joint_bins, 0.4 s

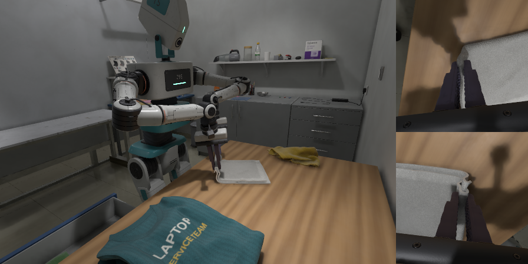R joints 73 44 -89 113 -106 74 135, 416 -119 868, 7 18 -98, -90 -42 -15, 12. L joints 80 21 -100 121 63 -82 40, 348 24 868, 19 -6 -98, 88 45 14, 8. Torso joints 394. Base. Camera 818 -864 1299, -52 79 -31, 84 54 -3

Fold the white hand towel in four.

137 110 135 100 147 140 116 14 139 141 136 118 150 135 102 10 128 128 128 128
